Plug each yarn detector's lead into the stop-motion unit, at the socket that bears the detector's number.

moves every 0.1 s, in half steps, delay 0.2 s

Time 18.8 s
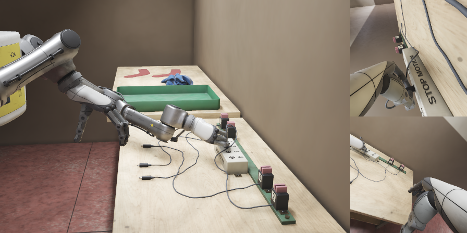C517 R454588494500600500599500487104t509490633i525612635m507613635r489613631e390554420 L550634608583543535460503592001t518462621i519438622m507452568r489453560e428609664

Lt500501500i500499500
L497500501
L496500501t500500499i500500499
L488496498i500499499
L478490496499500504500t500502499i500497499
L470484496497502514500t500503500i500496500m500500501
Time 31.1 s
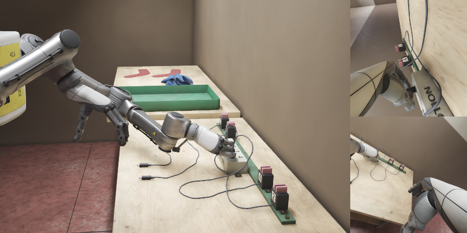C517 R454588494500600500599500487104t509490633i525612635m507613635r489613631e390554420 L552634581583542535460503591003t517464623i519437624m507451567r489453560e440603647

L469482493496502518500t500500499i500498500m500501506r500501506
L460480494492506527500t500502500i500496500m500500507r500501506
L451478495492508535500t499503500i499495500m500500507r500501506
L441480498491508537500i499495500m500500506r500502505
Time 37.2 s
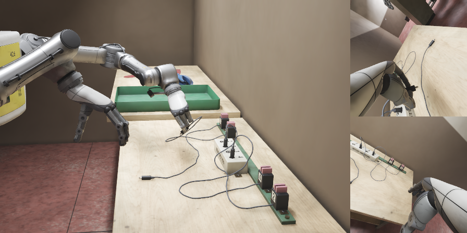C517 R454588494500600500599500487104t509490633i525612635m507613635r489613631e390554420 L511622608538592506488499599001t518462622i520437623m507452568r489453560e430564693

L570510529505496463500t502477490i502521488
L566512524505498463500t502478490
L559512519503498463500t502478490
L552514516503498463500t502478490
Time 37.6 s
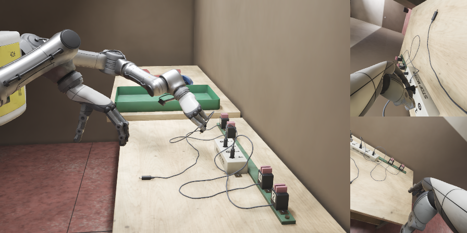C517 R454588494500600500599500487104t509490633i525612635m507613635r489613631e390554420 L529623616561579509485500599001t518462622i519438623m507452568r489453560e429571691

L542514513505498462500t502478491
L533512510505496463500t502478491
L523510506502496471500t502478491
L518510504502498477500t502478490i503520488
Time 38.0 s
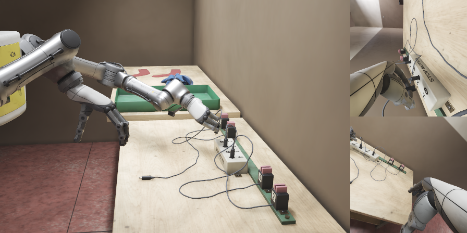C517 R454588494500600500599500487104t509490633i525612635m507613635r489613631e390554420 L543624620579560512484501599001t518461621i520437623m507452568r489453560e428586686

Lt502481492i503518490
L500502500t501484494i502515492
L497498501501500498500t501490496i501510495m500499499r499500499
Lt501491497i502508496
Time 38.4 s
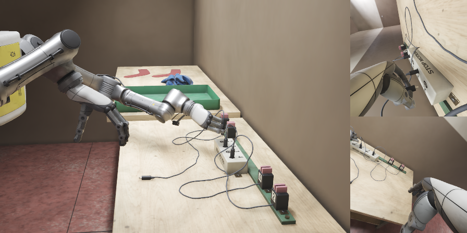C517 R454588494500600500599500487104t509490633i525612635m507613635r489613631e390554420 L549626621589543514483502599001t518461622i520437623m507452568r489453560e425598681

L498498499t501491497
Lt501490497i502509496r500500501
hold
hold
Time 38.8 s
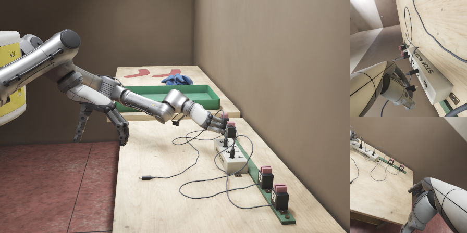C517 R454588494500600500599500487104t509490633i525612635m507613635r489613631e390554420 L549626621590542514483502599002t518462622i519437623m507451567r488453559e424598681

L497508501
L497516501
L498520499
L496518499
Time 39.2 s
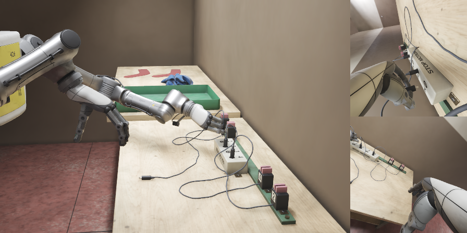C517 R454588494500600500599500487104t509490633i525612635m507613635r489613631e390554420 L549627621590542514483502599002t518462622i520437623m507451567r489453560e424599681

L496516499
L497514501t501489496i501510496m500501501
L497510501t501487495i501512494
L498508499t502485494i502514493
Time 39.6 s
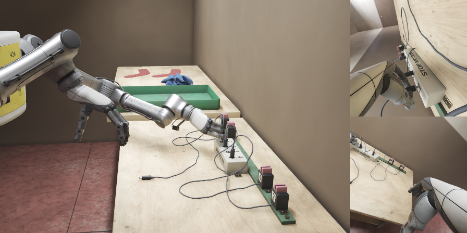C517 R454588494500600500599500487104t509490633i525612635m507613635r489613631e390554420 L549631621590542514483502599002t518462622i520437623m507451567r489453560e423601679

L498508499t502482492i503517491
L498508499t502479491i504519489
L499512502t503476489i505522487
L499516502t503474488i505524485
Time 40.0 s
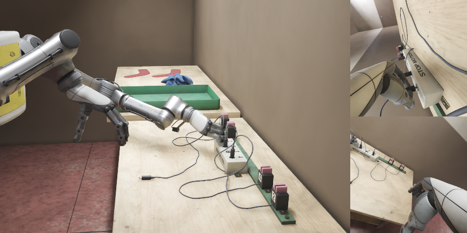C517 R454588494500600500599500487104t509490633i525612635m507613635r489613631e390554420 L549632621590542514483502599001t518462622i519437623m507452568r489453560e423602678

L497516501t504471486i506526483
L497520501t504471486
L499522502t504471486
L499524502t503472487
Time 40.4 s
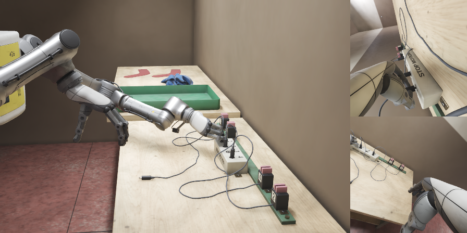C517 R453588494500600500599500487104t509490633i525612635m507613635r489613631e390554420 L549633621590542514483502599000t518461621i519438623m507452568r489453560e423603678

Lt503472487
Lt503472487
Lt503471487
Lt503471487
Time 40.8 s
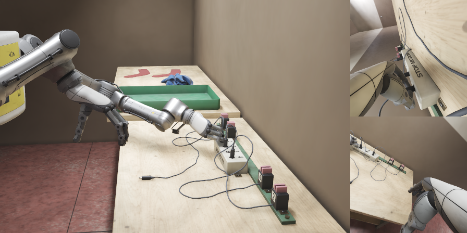C517 R453588494500600500599500487104t509490633i525612635m507613635r489613631e390554420 L549634621590542514483502599000t518462621i519438623m507452568r489453560e423603677

Lt503471487
L497508501t503471487
L497502501t503471486
L498498499t503472486
L498496499t503472486
L498494499t503472487
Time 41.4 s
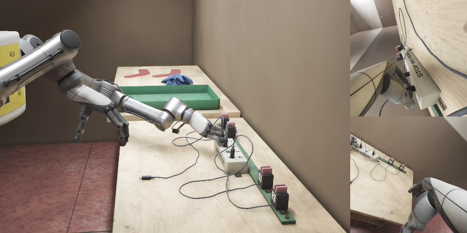C517 R454588494500600500599500487104t509490633i525612635m507613635r489613631e390554420 L549634621590542514483502599000t518461621i519438623m507452568r489453560e423603678

Lt503472487
Lt503476490i505522487m500499499r500500499
Lt502477490i504521487
L498496499t502481492i504518490
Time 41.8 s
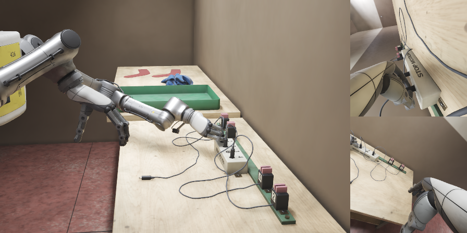C517 R454588494500600500599500487104t509490633i525612635m507613635r489613631e390554420 L549634621589542514483502599000t518461622i519438623m507452567r489453560e423603678

L498498499t500493498i501507497m500501501r500500501
L498500499t500501500i499500500m500501501r500500501
L497502501
L496500501t500500499i500499499
L490496499t500500499
L482492498499500502500t500502499i500498499
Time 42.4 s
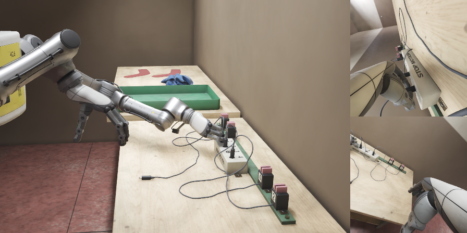C517 R454588494500600500599500487104t509490633i525612635m507613635r489613631e390554420 L549634621590542514483502599003t517464622i519436624m507452568r489453560e423603678

L471486492499500510500t500503500i500497500
L462484487498500518500m500501505r500502504
L455480477497502527500t499505501i499494501m500502507r501503507
L446478468496502535500m500502508r501503507
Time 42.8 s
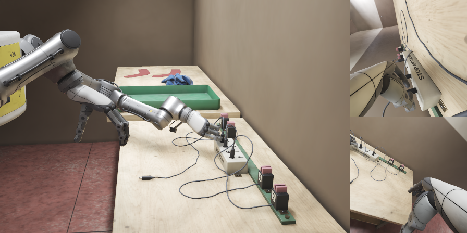C517 R454588494500600500599500487104t509490633i525612635m507613635r489613631e390554420 L546633621589544514483502599005t517465621i519435622m507452568r489453560e422602681

L438480459497502539500m499500507r500501506
L437482452495502538500m499499505r500500504
L437484445495504538500r500500503
L438486442497504539500m500500502
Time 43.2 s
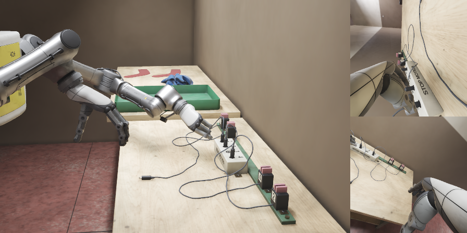C517 R454588494500600500599500487104t509490633i525612635m507613635r489613631e390554420 L533630613576564512484501599012t516470622i518429623m507454577r489456568e425589687

L442490437497502539500m500500501
L444494436495502538500
L445498434495504538500
L445500434495504538500
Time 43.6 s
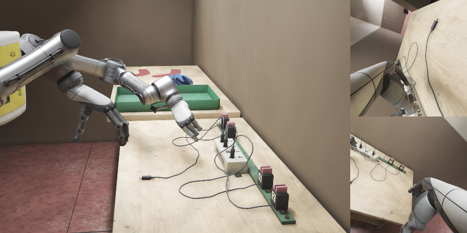C517 R454588494500600500599500487104t509490633i525612635m507613635r489613631e390554420 L520628601555583509485499599013t516470622i518428624m506454580r489456571e431579686

L447502434495502538500
L449506435495502538500
L451512436495502538500
L452516438495502537500
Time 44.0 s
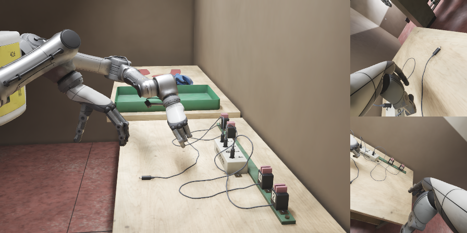C517 R454588494500600500599500487104t509490633i525612635m507613635r489613631e390554420 L507629586529595505488499599013t516470622i518428624m506453580r489456571e438576679

L454520443495502537500
L458524451495502537500
L464526459495502537500
L470526470495502537500
